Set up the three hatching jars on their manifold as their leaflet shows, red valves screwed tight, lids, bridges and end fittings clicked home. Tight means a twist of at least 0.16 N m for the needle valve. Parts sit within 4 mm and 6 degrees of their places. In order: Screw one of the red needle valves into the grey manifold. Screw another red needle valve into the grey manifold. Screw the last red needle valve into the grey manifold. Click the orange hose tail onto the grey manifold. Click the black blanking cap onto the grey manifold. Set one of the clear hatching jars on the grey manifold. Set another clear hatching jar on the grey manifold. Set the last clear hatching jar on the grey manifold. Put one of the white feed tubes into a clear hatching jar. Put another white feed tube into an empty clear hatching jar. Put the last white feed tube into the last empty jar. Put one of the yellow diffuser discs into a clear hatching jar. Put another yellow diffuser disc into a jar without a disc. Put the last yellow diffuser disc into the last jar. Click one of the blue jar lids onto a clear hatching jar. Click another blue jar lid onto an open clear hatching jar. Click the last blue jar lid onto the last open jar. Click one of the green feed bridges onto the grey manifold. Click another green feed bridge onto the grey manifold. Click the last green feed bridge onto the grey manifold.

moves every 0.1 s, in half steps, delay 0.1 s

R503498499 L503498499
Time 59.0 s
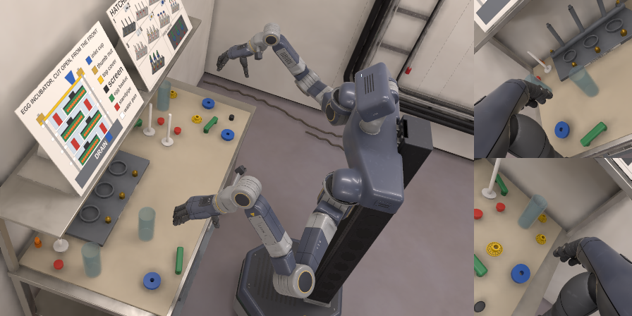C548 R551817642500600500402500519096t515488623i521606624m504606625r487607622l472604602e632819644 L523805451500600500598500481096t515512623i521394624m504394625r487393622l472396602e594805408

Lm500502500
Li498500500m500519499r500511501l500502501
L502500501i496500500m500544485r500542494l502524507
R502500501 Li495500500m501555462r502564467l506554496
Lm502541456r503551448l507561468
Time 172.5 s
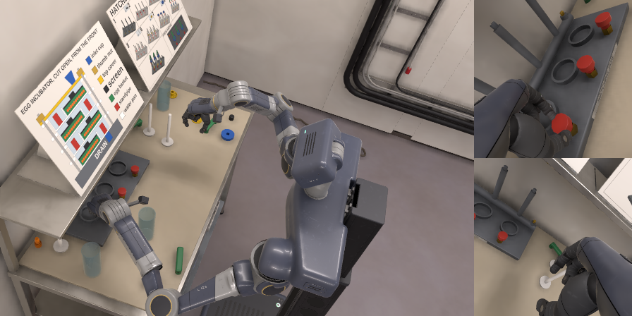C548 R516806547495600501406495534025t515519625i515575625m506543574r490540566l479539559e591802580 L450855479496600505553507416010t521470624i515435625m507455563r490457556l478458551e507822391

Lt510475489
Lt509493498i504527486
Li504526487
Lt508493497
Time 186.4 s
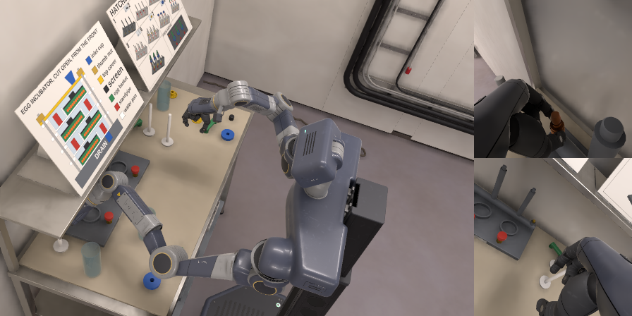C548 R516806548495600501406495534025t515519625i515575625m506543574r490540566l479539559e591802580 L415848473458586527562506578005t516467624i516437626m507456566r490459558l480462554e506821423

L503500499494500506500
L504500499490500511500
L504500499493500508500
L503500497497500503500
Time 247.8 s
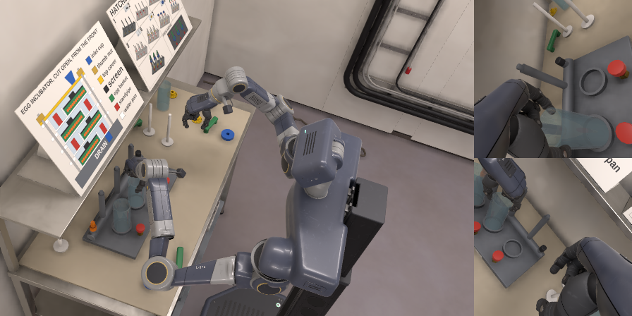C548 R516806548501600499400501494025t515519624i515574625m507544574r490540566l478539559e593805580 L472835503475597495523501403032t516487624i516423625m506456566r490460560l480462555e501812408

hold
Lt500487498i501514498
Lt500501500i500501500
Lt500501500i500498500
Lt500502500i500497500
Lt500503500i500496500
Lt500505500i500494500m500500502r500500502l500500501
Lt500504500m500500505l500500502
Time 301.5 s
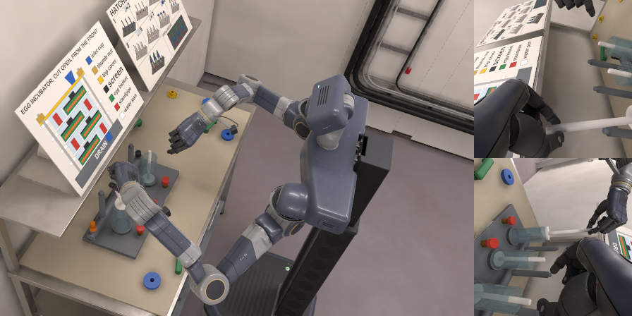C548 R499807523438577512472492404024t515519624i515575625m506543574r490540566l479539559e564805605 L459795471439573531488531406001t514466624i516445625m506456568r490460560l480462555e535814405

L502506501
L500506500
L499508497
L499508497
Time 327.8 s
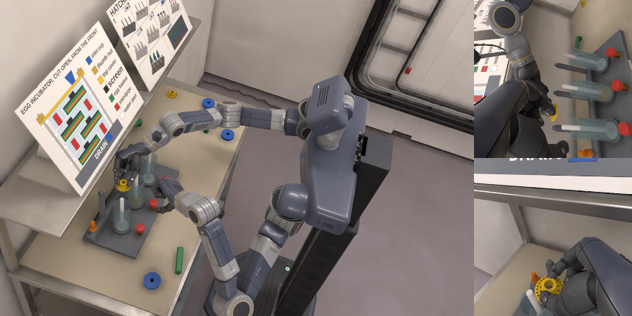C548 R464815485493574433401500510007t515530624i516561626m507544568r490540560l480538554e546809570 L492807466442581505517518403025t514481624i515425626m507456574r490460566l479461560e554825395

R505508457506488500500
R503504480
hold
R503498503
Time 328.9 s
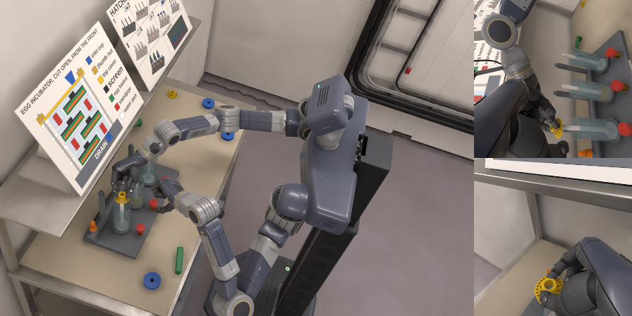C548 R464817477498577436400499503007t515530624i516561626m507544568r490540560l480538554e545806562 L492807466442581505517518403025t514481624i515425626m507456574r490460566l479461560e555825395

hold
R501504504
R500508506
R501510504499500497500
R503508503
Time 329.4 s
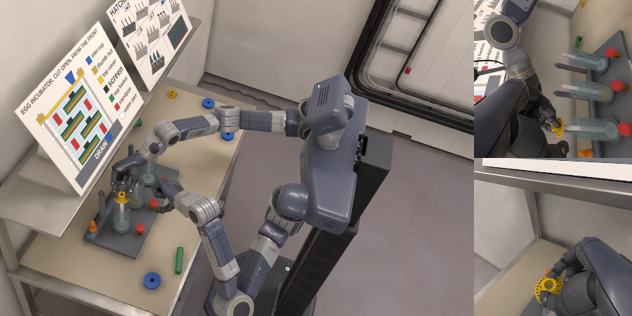C548 R464818477498577436400499503007t515530624i516561626m507544568r490540560l480538554e545806562 L492807466442581505517518403025t514481624i515425626m507456574r490460566l479461560e555825395

R504506501
R504506501
R504508501
R504508501
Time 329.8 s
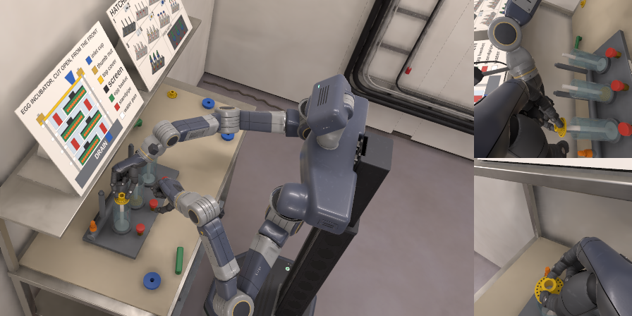C548 R464820477499576435400500503007t515530624i516561626m507544568r490540560l480538554e545807562 L492807466442581505517518403025t514481624i515425626m507456574r490460566l479461560e555825395

hold
hold
hold
R504510501
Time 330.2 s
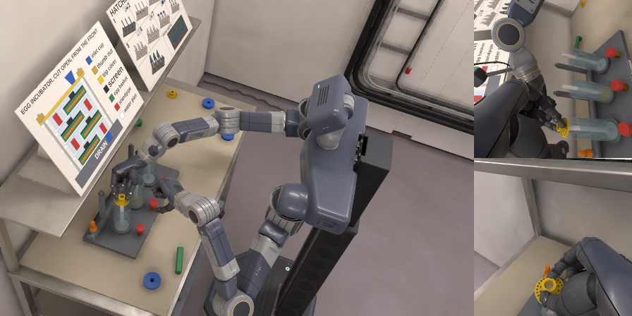C548 R464821477499576436400500503007t515530624i516561626m507544568r490540560l480538554e545808562 L492807466442581505517518403025t514481624i515425626m507456574r490460566l479461560e555825395

R502520501
R501526503
R504526501
R504524501
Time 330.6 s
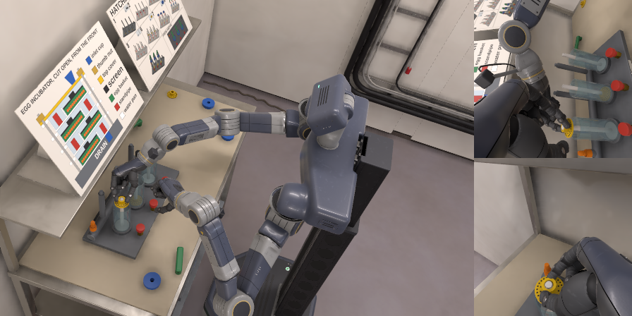C548 R464825477498576436400500503007t515530624i516561626m507544568r490540560l480538554e546810562 L492807466442581505517518403025t514481624i515425626m507456574r490460566l479461560e555825395

R504518501
R504510501
hold
hold
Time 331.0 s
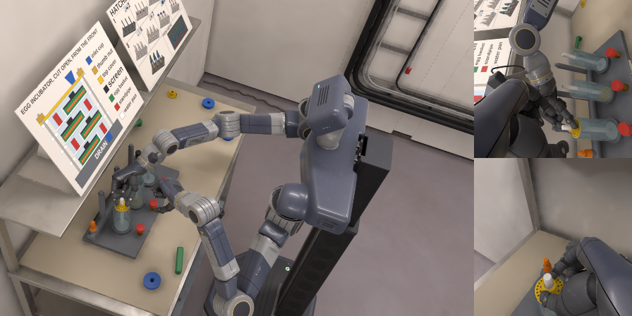C548 R464830477499576435400500503007t515530624i516561626m507544568r490540560l480538554e546813562 L492807466442581505517518403025t514481624i515425626m507456574r490460566l479461560e555825395

Rt500508498i501492498l499500500
R501498503t500503499i500497499l499500500
Rt500499500i500501500l501500500
Rt500498500i500502500l501500500
Rt500497500i500503500
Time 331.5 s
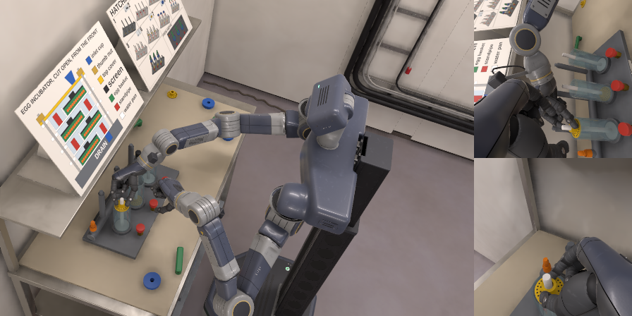C548 R464830478499576436400500503008t515529624i515562626m507544568r490540560l479538554e546813562 L492807466442581505517518403025t514481624i515425626m507456574r490460566l479461560e555825395

Rt500496500i500504500
R504498501t500492500i500510500m500500502r500500502l500500502
Rt500494500i500508500
Rm500501503l500501504
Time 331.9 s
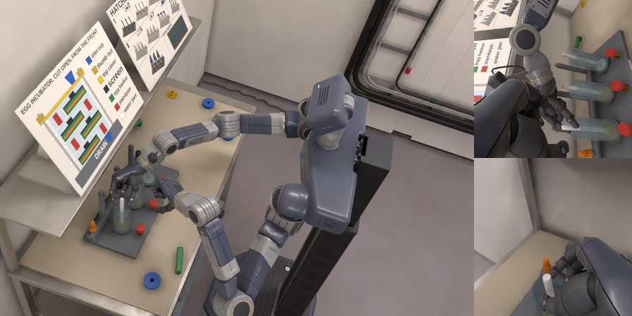C548 R464830477498576435400500503016t515525624i515567626m507544568r490540560l479538555e546813562 L492807466442581505517518403025t514481624i515425626m507456574r490460566l479461560e555825395

Rm500499504r500500502
Rm500499504r500500502l500501503
Rr500500502
Rr500500502
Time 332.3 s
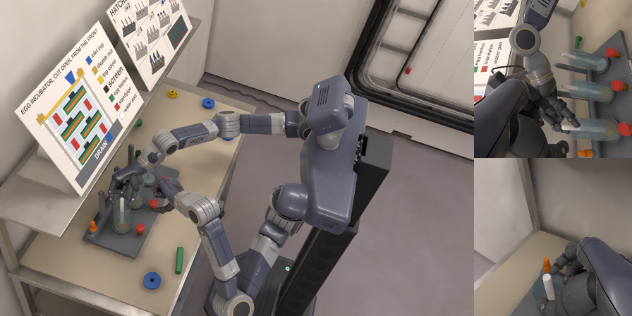C548 R464830477499576436400500503022t515521624i515573626m507543573r490540564l479539559e546813562 L492807466442581505517518403025t514481624i515425626m507456574r490460566l479461560e555825395

Rr500500502
R503494503
R508480513502502501500
R512464526502506501500e498484523
R515456541501510498500e499480534
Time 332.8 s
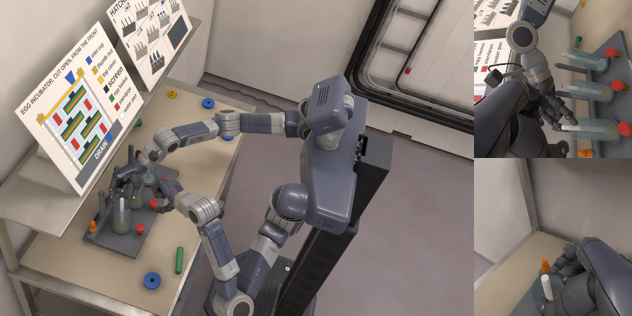C548 R464827479498577436400500504022t515521624i515573626m507543574r490540566l479539560e546812563 L492807466442581505517518403025t514481624i515425626m507456574r490460566l479461560e555825395

R517454555501512496500
R523464572499514496500
R529478587499516497500
R533490597499518497500e530516572
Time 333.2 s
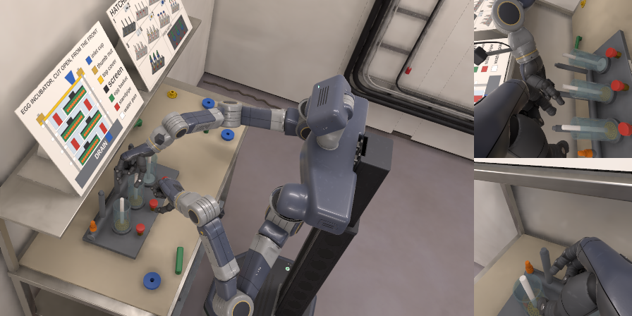C548 R468819492493577437401502514022t515521624i515573626m507543574r490540566l479539560e547810573 L492807466442581505517519403025t514481624i515425626m507456574r490460566l479461560e554825395

R538498603497518497500e537520575
R537500605497518497500e543524570
R538502603497518497500e544524562
R536502602499518497500e547522559
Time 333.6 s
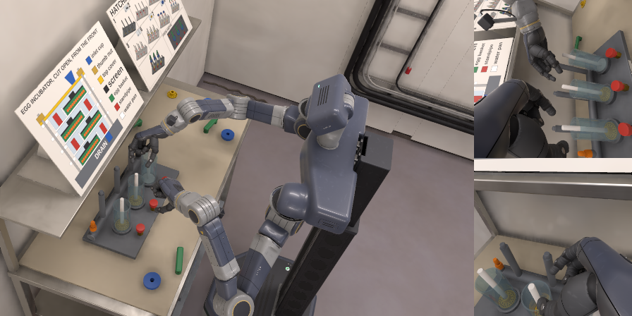C548 R475818514485576437404504528022t515521624i515573626m507543574r490540566l479539560e555815589 L492807466442581505517518403025t514481624i515425626m507456574r490460566l479461560e555825395

R533504605499518497500e550522556
R530510606499518497500e553524549
R527518603501518498500e555526543
R523526602501518498500e557528537
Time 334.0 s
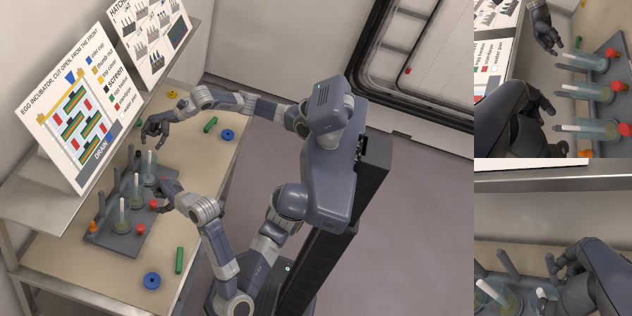C548 R481820537477576439409506542022t515521624i515573626m507543574r490540566l479539560e566820601 L492807466442581505517519403025t514481624i515425626m507456574r490460566l479461560e555825395

R521530601501520498500e557530531
R519532600503520499500e556530526
R518534600502518501500e558528523
R517534602502518501500e557528518
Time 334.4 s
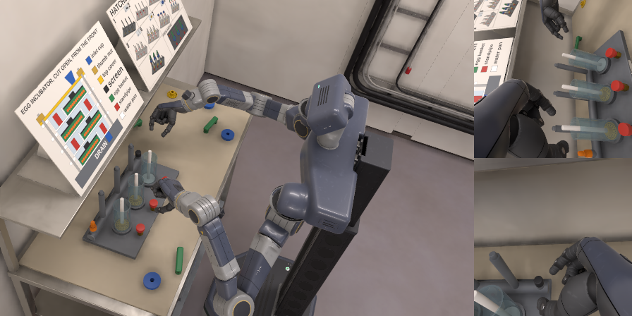C548 R484827559469576443416506554022t515521624i515573626m507543574r490540566l479539560e579826608 L492807466442581505517518403025t514481624i515425626m507456574r490460566l479461560e555825395

R518534600502520501500e553526512
R516534599502520501500e550524507
R516532599502518501500e547522504
R516534599502518501500e545520503
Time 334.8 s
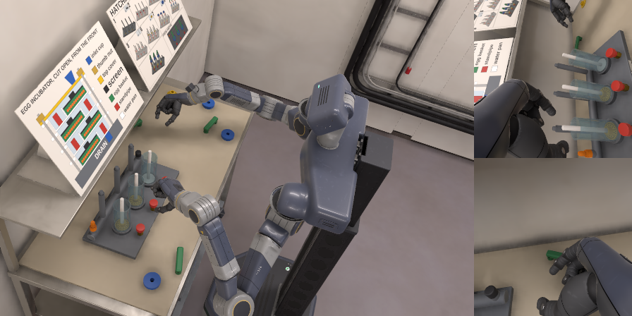C548 R487834581461577449425505566022t515521624i515573626m507543574r490540566l479539560e592832612 L492807466442581505517518403025t514481624i515425626m507456574r490460566l479461560e554825395

R515534601501520503500e542518502
R515532601504520501500
R515530601504520501500
R513528600503520503500
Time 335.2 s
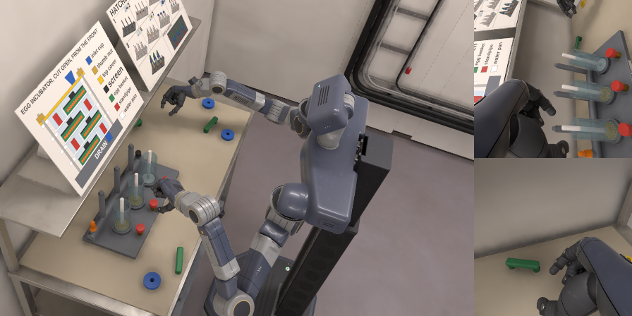C548 R490842604453577457435503576022t515521624i515573626m507543574r490540566l479539560e601837612 L492807466442581505517518403025t514481624i515425626m507456574r490460566l479461560e555825395

R513530600503520503500e523506502
R513528600502520501500e520500505
R513526600504520501500e512498502
R513528600503520503500e508500501
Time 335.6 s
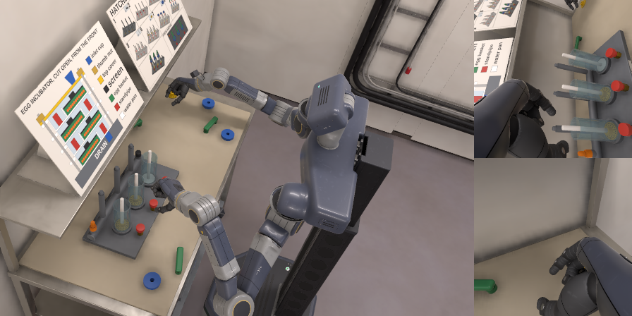C548 R492848626447577465447501585022t515521624i515573626m507543574r490540566l479539560e606838612 L492807466442581505517518403025t514481624i515425626m507456574r490460566l479461560e554825395

R514528598503518503500e505498504
R512524591503518503500e498494506
R512520581504516501500
R509516563502512501500
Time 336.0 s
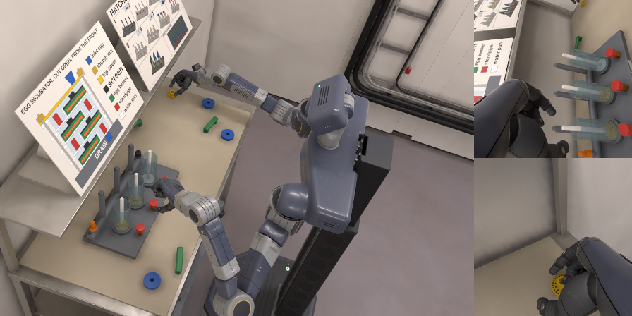C548 R494854647441577474459499591022t515521624i515573626m507543574r490540566l479539560e608838613 L492807466442581505517518403025t514481624i515425626m507456574r490460566l479461560e554825395

R506510543502510501500
R503504520
hold
hold
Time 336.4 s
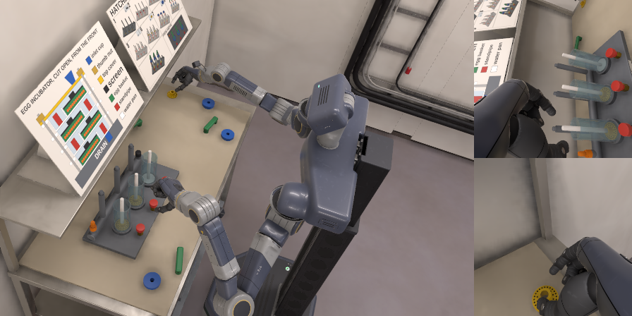C548 R494856656440577478464498593022t515521624i515573626m507543574r490540566l479539560e607837613 L492807466442581505517518403025t514481624i515425626m507456574r490460566l479461560e555825395

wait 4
R501498496
hold
hold
hold
